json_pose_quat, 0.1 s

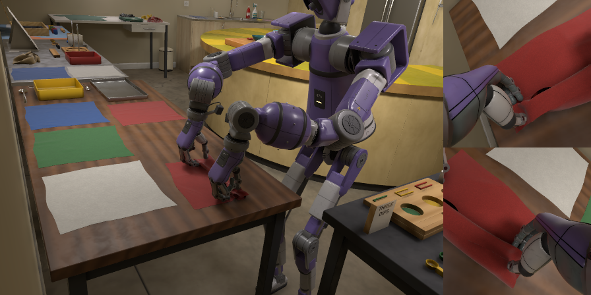R 543 -32 901, -47 3 -88, 88 -7 -47, 24, tips 15 27 124, 23 65 124, 6 66 124, -10 40 66. L 569 171 902, -47 4 -88, -88 6 47, 25, tips 15 -26 124, 24 -66 125, 6 -67 125, -10 -40 66. Base. Camera 1109 815 1409, -55 -72 -41, -81 58 8
{"right": {"position": [0.543, -0.032, 0.901], "rotation": [0.178, -0.712, -0.659, 0.165], "gripper": 0.024, "thumb": [0.015, 0.027, 0.124], "index": [0.023, 0.065, 0.124], "middle": [0.006, 0.066, 0.124], "ring": [-0.010, 0.040, 0.066]}, "left": {"position": [0.569, 0.171, 0.902], "rotation": [0.162, 0.661, -0.710, -0.178], "gripper": 0.025, "thumb": [0.015, -0.026, 0.124], "index": [0.024, -0.066, 0.125], "middle": [0.006, -0.067, 0.125], "ring": [-0.010, -0.040, 0.066]}, "base": [0.000, 0.000, 0.000]}

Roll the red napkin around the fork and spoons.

{"right": {"position": [0.543, -0.032, 0.898], "rotation": [0.179, -0.711, -0.659, 0.167], "gripper": 0.031, "thumb": [0.015, 0.026, 0.124], "index": [0.024, 0.073, 0.125], "middle": [0.006, 0.071, 0.126]}, "left": {"position": [0.569, 0.171, 0.901], "rotation": [0.163, 0.661, -0.710, -0.179], "gripper": 0.027, "index": [0.024, -0.068, 0.126], "middle": [0.007, -0.067, 0.125], "ring": [-0.010, -0.040, 0.065]}}
